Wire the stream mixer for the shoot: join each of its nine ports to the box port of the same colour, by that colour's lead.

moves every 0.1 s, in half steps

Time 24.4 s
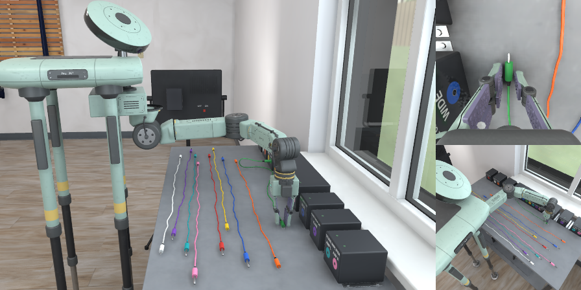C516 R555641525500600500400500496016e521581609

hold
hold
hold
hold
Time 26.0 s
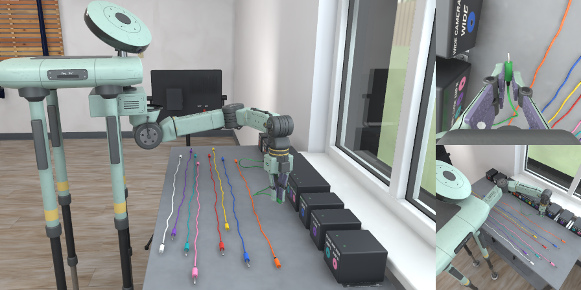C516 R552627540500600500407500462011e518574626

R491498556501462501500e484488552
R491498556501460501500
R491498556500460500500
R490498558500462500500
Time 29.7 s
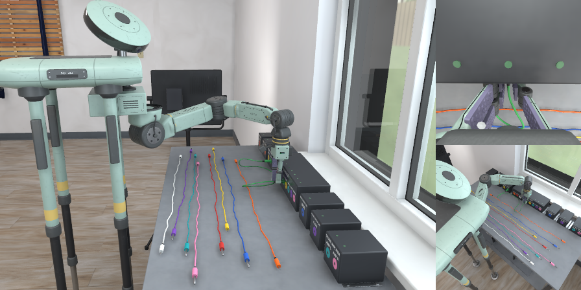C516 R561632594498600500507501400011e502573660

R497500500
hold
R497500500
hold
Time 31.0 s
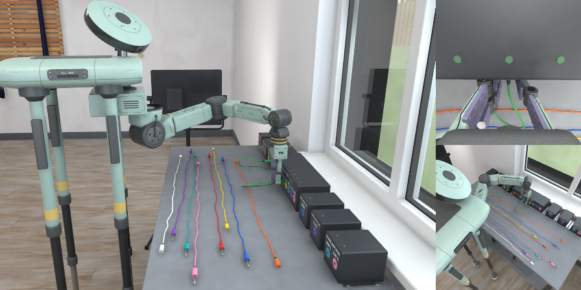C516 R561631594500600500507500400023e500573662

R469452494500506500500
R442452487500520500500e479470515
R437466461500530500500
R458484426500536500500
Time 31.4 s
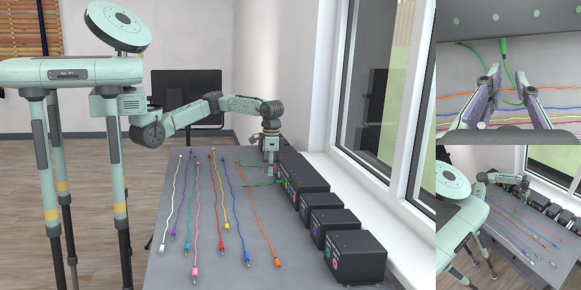C516 R551622591501600500495500400023e498567663

R480498397500538503500
R488504385500538503500e555498421
R490502384500538500500
R491500385499538499500
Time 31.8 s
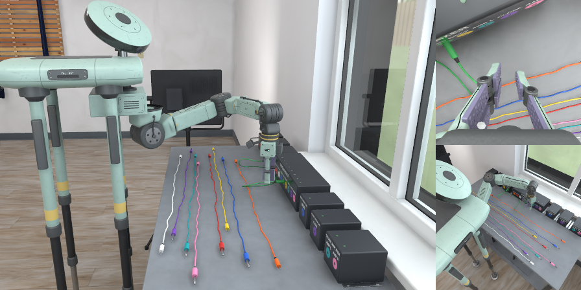C516 R548622568500600500468500405023e508567649

R493502387500538500500e542506414
R493504387500538500500e538502407
R493502384499538499500e532502404
R493502387499536499500e526506404
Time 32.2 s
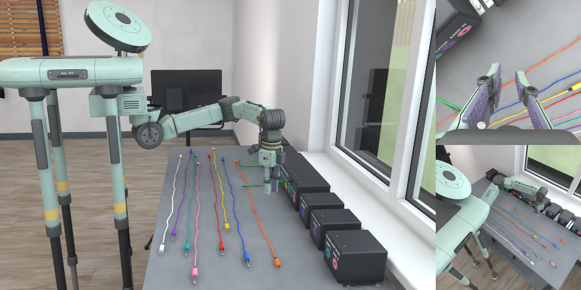C516 R546623545500600500444500417023e516568630

R493502384499536499500e522508397
R493502387500536500500e515508395
R493502387500538500500e508508394
R493502387499538499500e502510391
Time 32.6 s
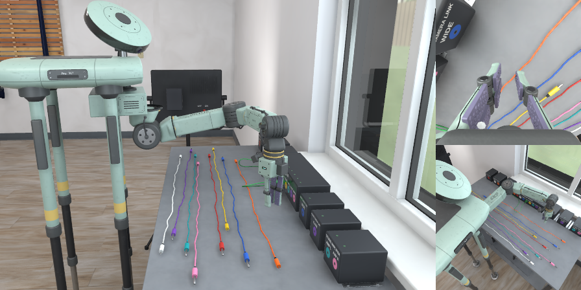C516 R545623521499600501424500435023e519570607

R493502387499538499500e494508391
R491502385499538499500e487508387
R493502384499538499500e477506385
R494504385499538499500e467506384
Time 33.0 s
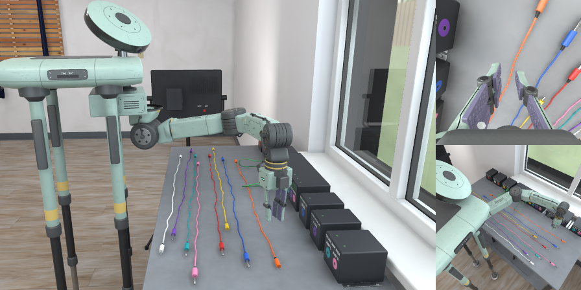C516 R543623498500600501409500458023e517572583

R494508388499536499500
R494516391499536499500
R494520400499534499500
R497520422499526499500
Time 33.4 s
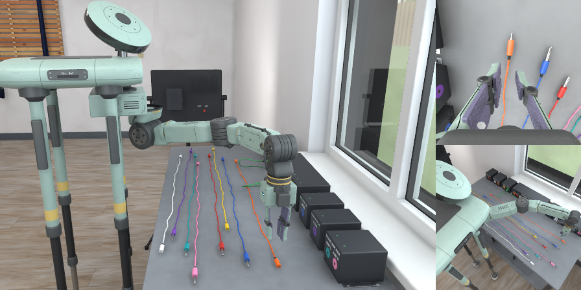C516 R541626475499600501402499483023e506575557

R499514453499516499500
R503506480
R503502494
R503500500499500499500
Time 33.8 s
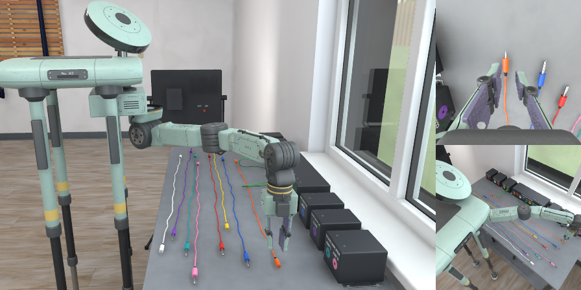C516 R541628469500600500401500490023e499577548

hold
hold
R503516506
R506532509
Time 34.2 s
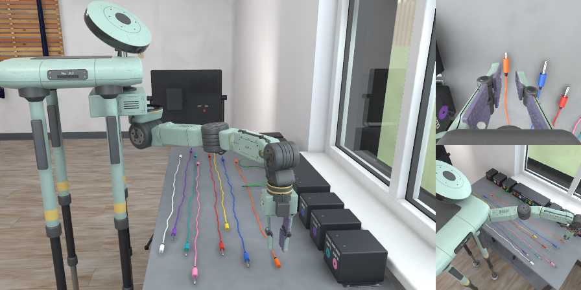C516 R541628469500600500400500490023e500577550

R507546510500502500500
R506546509
R503542506e510512513
R501534501e504508507
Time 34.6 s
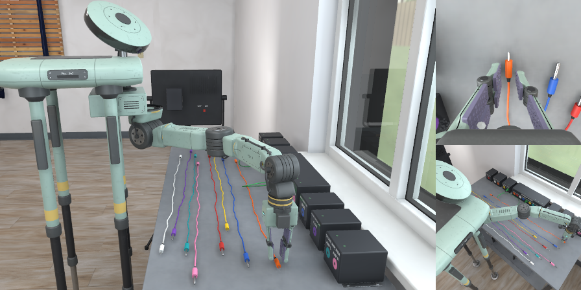C516 R542638471500600500400500491023e503581553

R501518501e503504503
R500508500e501508501
Re500502500
hold
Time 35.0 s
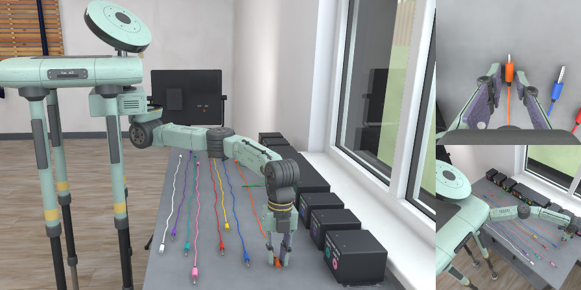C516 R543641471500600500400500491023e504582553

hold
R500498500500500500477
hold
R500500500
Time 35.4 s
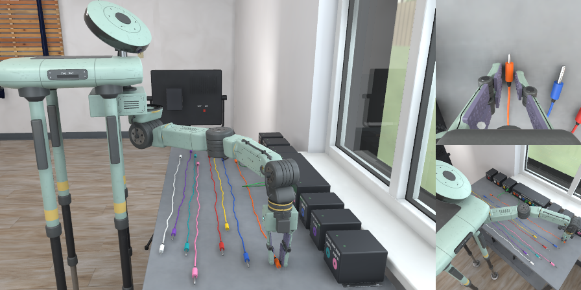C516 R543641471500600500400500491021e504582553

hold
hold
hold
hold
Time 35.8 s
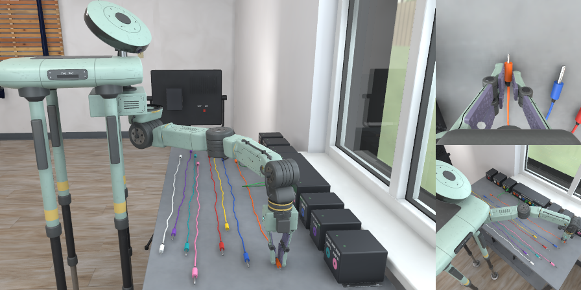C516 R543641471500600500400500491011e504582553

hold
R500496500
R499476501
R500450506
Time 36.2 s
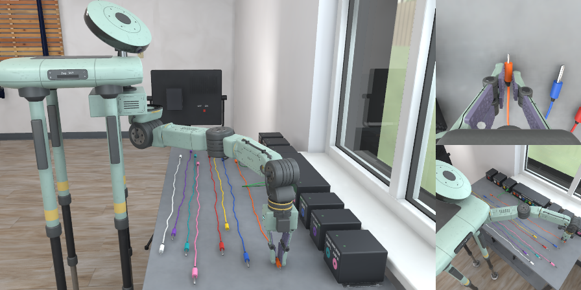C516 R542639471500600500400500491011e504581553

R500432523500492500500
R497432542500482500500
R497448562500470500500
R495468578500464503500e544472597
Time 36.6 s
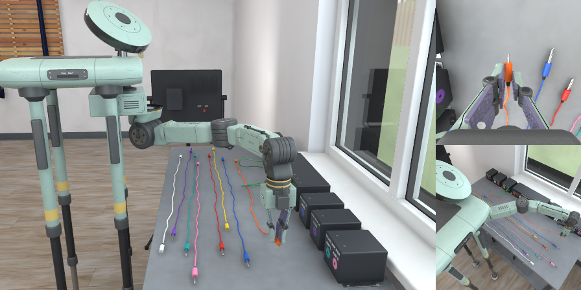C516 R542626479501600500402501479011e509575563

R495480586500460503500
R493484590501458501500
R493484590501460501500
R493486590501460501500e520486595
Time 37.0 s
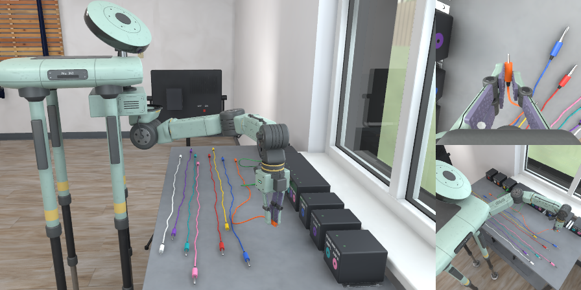C516 R541622497501600500412501453011e517571584

R496488590500458503500e515484592
R496490590500458503500e509484589
R498490592501460501500e503486592
R498492592501462501500e499490588
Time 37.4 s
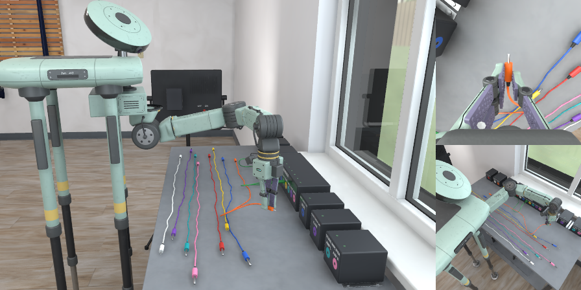C516 R540620515501600499429500430011e519568603

R498494603501468501500e493490599
R499498610500474503500e488492605
R500500617501476501500
R500502617501476501500
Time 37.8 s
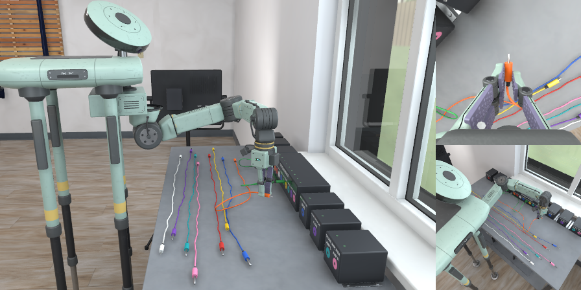C516 R539619538501600500445500416011e516566625

R500504617501478501500e468500604
R503506617501478501500e462502601
R502506616501478501500e457506599
R503508617500476500500e450506597
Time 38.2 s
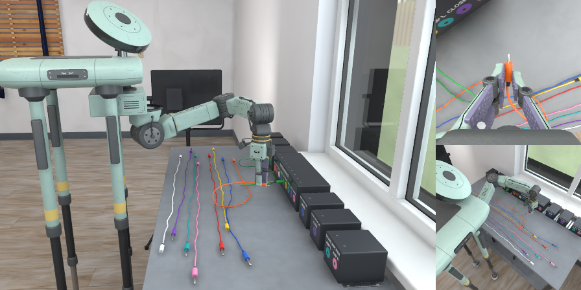C516 R540620562501600500460500409011e509567647

R503508617500476500500e444504591
R502506616501478501500e440502584
R502506616501478501500e437506579
R503506617501478501500e434510576
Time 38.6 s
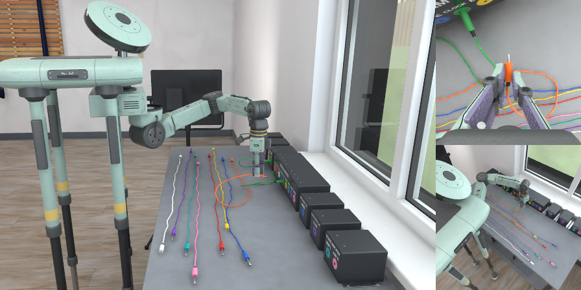C516 R540622586501600500476500403011e496568665

R502506616501478501500e433510569
R502508616500478500500e429506562
R502508616500476500500
R503506617500476500500
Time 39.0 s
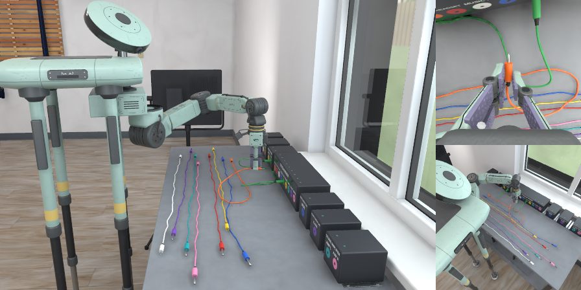C516 R540623611500600499492499400011e481570679

R505508613501478501500
R507514608503478500500e447510532
R525532577503484500500e474512517
R541544541e504518501
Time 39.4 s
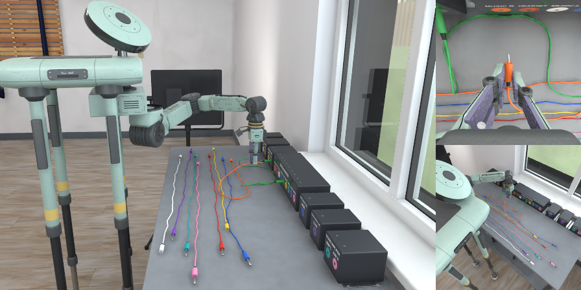C516 R542626632500600500507500400011e470573686

R547540513e524516490
R541524505
R524508502
hold
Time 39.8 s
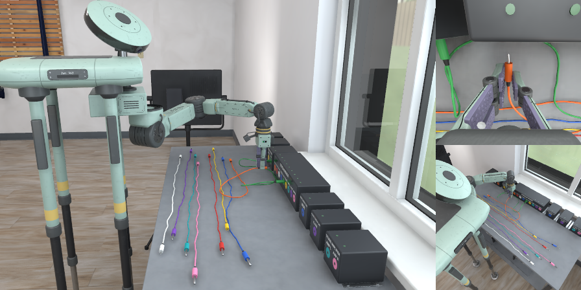C516 R550632634500600500507500400011e475576684

R501500499
hold
hold
hold
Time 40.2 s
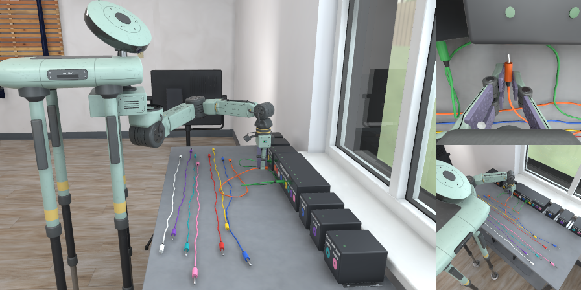C516 R551632634500600500507500400011e475576684

hold
hold
R514500500
R525500500
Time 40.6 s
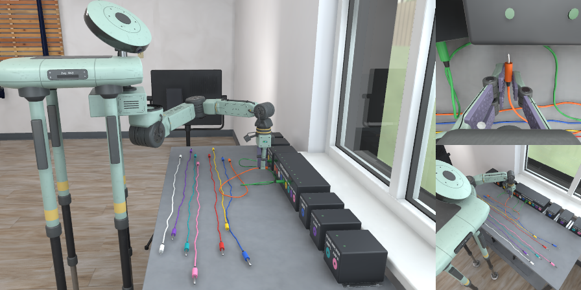C516 R551632634500600500507500400011e476576683

R527500502
R521500502
R523500500499500499500
R525500500
